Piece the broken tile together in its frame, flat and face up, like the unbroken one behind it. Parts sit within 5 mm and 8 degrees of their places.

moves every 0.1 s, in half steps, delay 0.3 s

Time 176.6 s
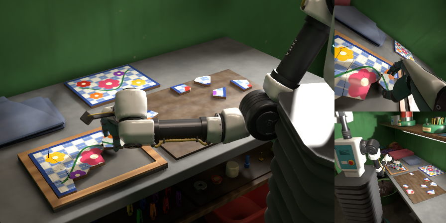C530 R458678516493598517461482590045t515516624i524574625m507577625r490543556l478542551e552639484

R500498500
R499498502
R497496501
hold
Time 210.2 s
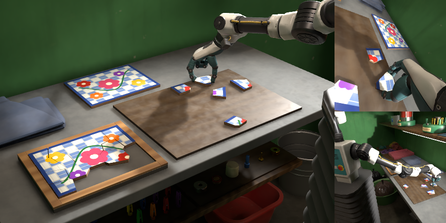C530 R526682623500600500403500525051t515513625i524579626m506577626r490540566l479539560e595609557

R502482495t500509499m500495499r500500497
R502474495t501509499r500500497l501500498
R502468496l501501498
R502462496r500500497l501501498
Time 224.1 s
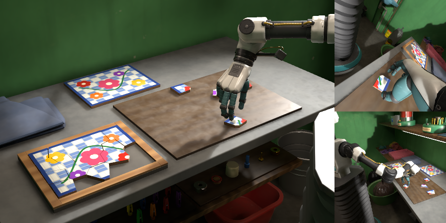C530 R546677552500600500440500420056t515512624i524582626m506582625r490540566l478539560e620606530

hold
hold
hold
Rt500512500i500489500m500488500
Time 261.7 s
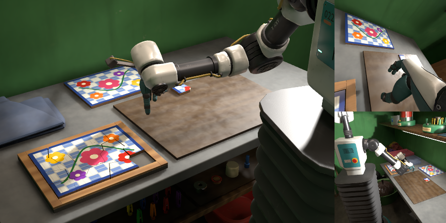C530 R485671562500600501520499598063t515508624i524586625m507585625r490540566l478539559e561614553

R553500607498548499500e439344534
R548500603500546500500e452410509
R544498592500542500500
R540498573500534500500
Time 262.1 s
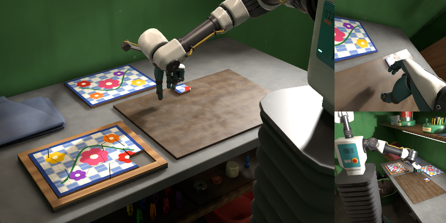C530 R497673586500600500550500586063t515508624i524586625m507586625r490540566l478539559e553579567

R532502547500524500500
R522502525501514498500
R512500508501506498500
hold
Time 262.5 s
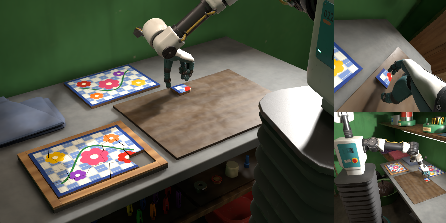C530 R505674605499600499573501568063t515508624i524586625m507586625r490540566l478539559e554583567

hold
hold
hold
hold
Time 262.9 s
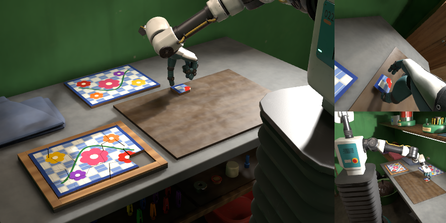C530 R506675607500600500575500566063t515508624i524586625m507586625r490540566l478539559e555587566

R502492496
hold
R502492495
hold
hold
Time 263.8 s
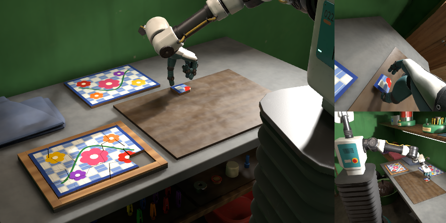C530 R506675607500600500575500566063t515508624i524586625m507586625r490540566l478539559e555585567

R502524495
R502510496502500501500
hold
hold
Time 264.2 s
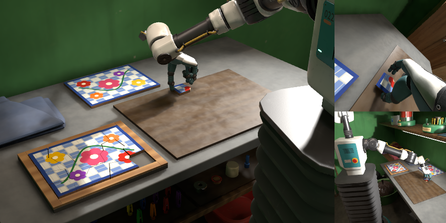C530 R507681607500600499575500566063t515508624i524586625m507586625r490540566l478539559e557600562

Rt500506500i500494500m500494500
Rt500512500i500488500m500488500
Rt500512500i500488500m500488500
Rt501500500i500501500m500501500
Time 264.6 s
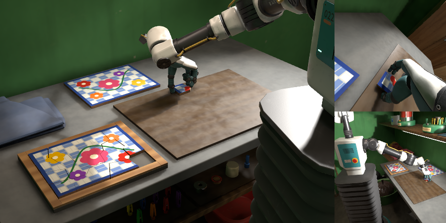C530 R507682607500600500575500566057t515510624i524582626m507582625r490540566l478539559e558601561

Rt501505499i499501499m500501499r500500499l500500499
Rt501509499i499500499m499499499r500500497l501500497
Rt500508499i500497499m499496499
R500490496t500508499i500494500m500494499r500500497l501501497
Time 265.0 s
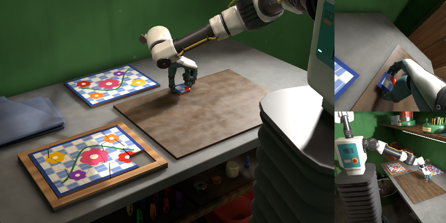C530 R507682607500600500575500566051t515514624i524580625m507580625r490540566l478539559e558601561

R500484496r500500497l501500498
R501476498m500494499r500500497l500500498
R501468498r500500497l500500498
R501462498
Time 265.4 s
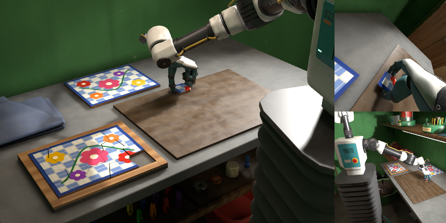C530 R506681607500600500575500566050t515514624i524578625m507579625r491540562l479540556e558599562

R502462496t500509499m500496499r500501497l500501498
R502474496
hold
Rr499501499l500501498
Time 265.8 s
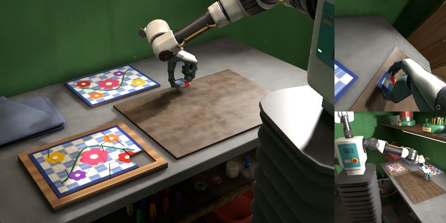C530 R506675607500600500575500566050t515514624i524578625m506579625r491540558l479540553e556587566

hold
hold
R484488471500484500500r500501499
R462484444500466500500
R442484413501446498500
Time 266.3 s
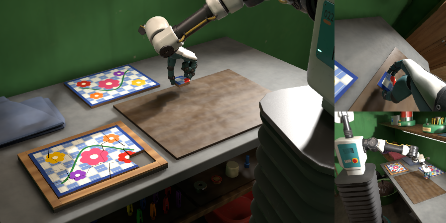C530 R506674607500600500575500566050t515514624i524578625m506579625r490541557l478541551e555585567

R433488394501432498500
R429490383502424501500
R432490387502422501500
R439494392502424501500
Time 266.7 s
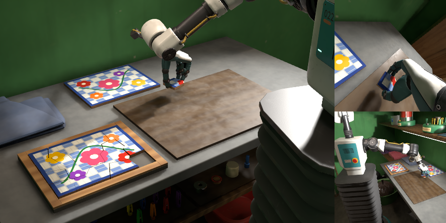C530 R497673594501600500554499584050t515514624i524578625m506579625r490542556l478541551e555586567

R442496393502424501500
R449498394502422501500
R455498399504422502500
R463498402504422502500
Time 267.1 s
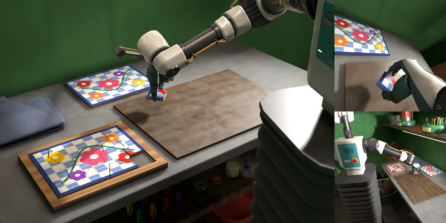C530 R482671568500600502493498600050t515514624i524578625m507579625r490542556l478541551e563608558

R467498407502422501500
R473500409502422501500
R478500411501422503500
R485502415499424502500
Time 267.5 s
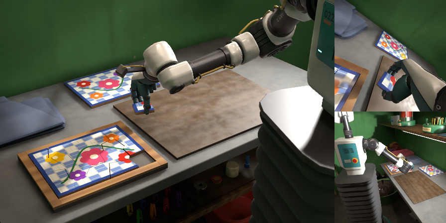C530 R475671550498600504447496585050t515514624i524578625m507579625r490542556l478541551e568619550

R493502418499422502500
R498502420499422502500
R503502425499422502500
R508504427497422501500
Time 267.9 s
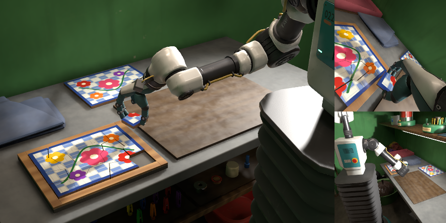C530 R471671532495600503410495544050t515514624i524578625m507579625r490542556l478541551e572621548

R516506430497422501500
R521506433497424501500
R525506439498428499500
R525506450498438499500
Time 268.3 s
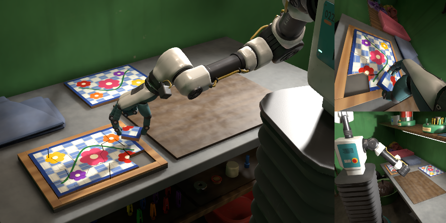C530 R472672516493600500401493489050t515514624i524578625m507579625r490542556l478541551e573617552

R522506461498450499500
R516508474498466499500
R511506485498480499500
R506504492
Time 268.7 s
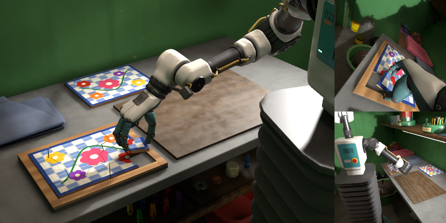C530 R477673505493600496418492444050t515514624i524578625m507579625r490542556l478541551e571614554

hold
R501498498500500500500
Rt499509499r500501499
hold
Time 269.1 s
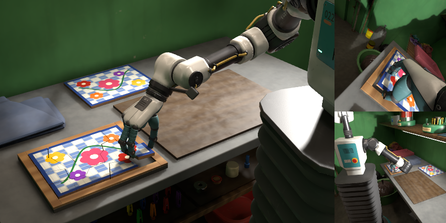C530 R479674502493600494426491434050t515514624i524578625m507579625r490542556l478541551e570614554

R500502496
R501508494
R501514494501500498500
R500514496
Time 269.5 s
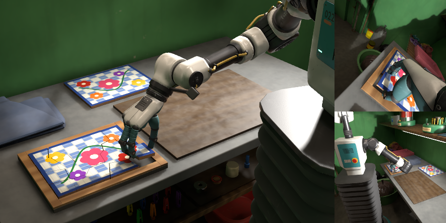C530 R479675502493600494426491434050t514514624i524578625m507579625r490543556l478541551e570614554

R499510497
R501506498
R499502497t501509499m500495499
R499500497
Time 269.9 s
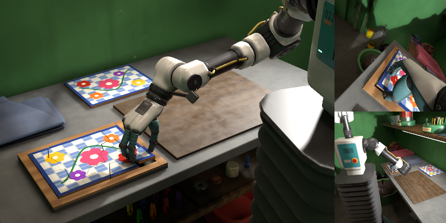C530 R479678502494600494426492434050t514514624i524578625m507579625r490543556l478541551e572618551

hold
hold
hold
hold
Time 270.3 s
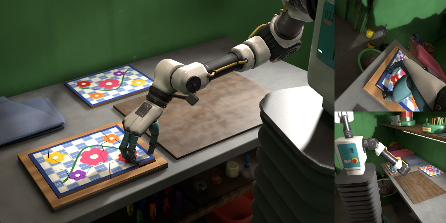C530 R479679502494600495426492434050t514514624i524578625m507579625r490543556l478541551e572619550

R499500497t502509499
R497500497
hold
R499500497
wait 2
R499502497t501505500i500498500m500497500
Rt500501500i500499500m500499500
Rt500498500i500502500m500502500
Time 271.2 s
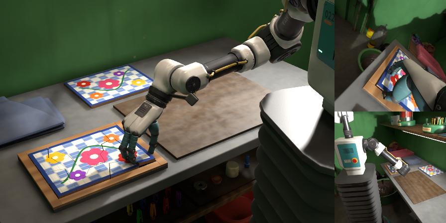C530 R479679502494600495426492434050t514514624i524578625m507579625r490543556l478541551e572619550

Rt500496500i500504500m500504500
Rt500496500i500504500
hold
Rt500496500
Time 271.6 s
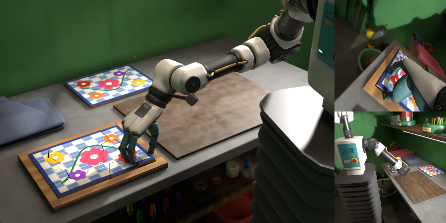C530 R478679502494600495426492434053t514513624i524580626m507581625r490543556l478541551e571620550

Rt500495500
Rt500494500
hold
Rt500494500
Rt500494500
R501500498
R501496498
R501490498
R499478497t500500501i500501500r500500501l500500501
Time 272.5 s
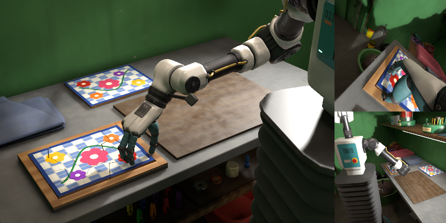C530 R478679502494600495426492434059t514509624i524583626m507583625r490543556l478541551e571620550

R499468497503500499500t501503501r500499504l500499503
R499466497505500494500t501504500r500497505l501497504
R500472496506500492500t501504500r500498506l501498505
R497484497r500499503l500499503
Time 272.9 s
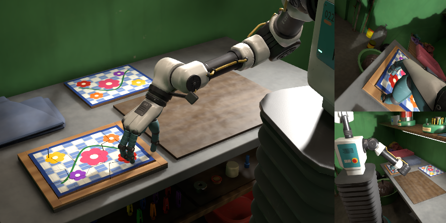C530 R478675502494600495425492434062t514506624i524583626m507583625r490542557l478541552e570616553

R499494497503500499500r500500502l500500502
Rr500500502l500500502
hold
R500494496t500495500i500505500m500505500r500500502l500500502
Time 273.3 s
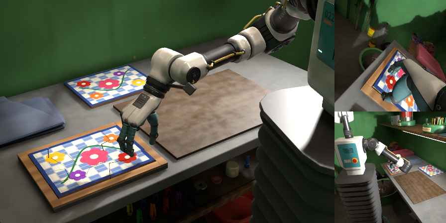C530 R478672502498600498425497434058t515510624i524583626m507583625r490540562l478539556e568614554

R497476483t500484500i500514500m500516500r500500502
R493452466l500500502
R488426442501500498500i500510500
R485412425502500496500
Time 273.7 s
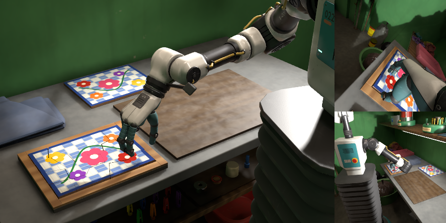C530 R478670501498600498425497434070t515504625i524589626m507589626r490540565l478539559e568614554

R486418424502500496500
R487436435
R490462454503500499500
R493482471503500499500
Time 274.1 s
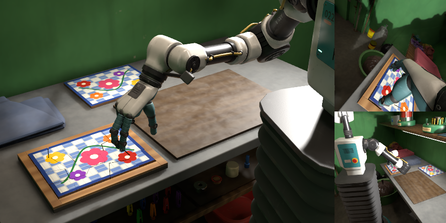C530 R476654488499600499425499434090t515494624i524599626m507599625r490540566l478539560e561626542

R498492484501500498500
hold
R501498498
hold
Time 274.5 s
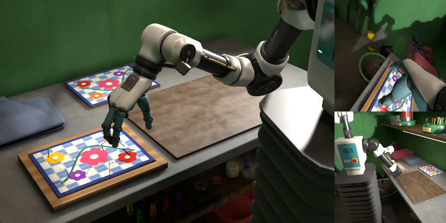C530 R475649481500600500425500434090t515494624i524599626m507599625r490540566l478539560e556635528

hold
hold
hold
hold
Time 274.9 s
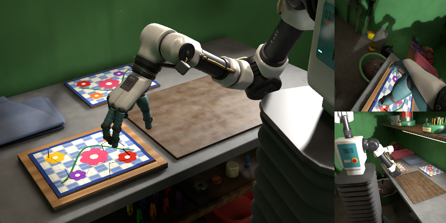C530 R475649481500600500425500434090t515494624i524599626m507599625r490540566l478539560e556636527

hold
hold
hold
hold
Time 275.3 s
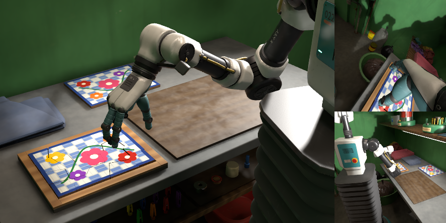C530 R475649481500600500425500434090t515494624i524599626m507599625r490540566l478539560e556636527

hold
hold
hold
hold
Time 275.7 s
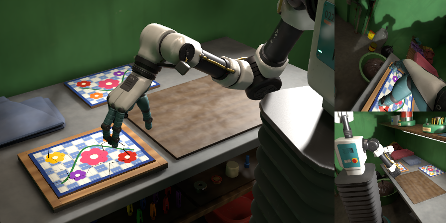C530 R475649481500600500425500434090t515494624i524599626m507599625r490540566l478539560e556636527

done
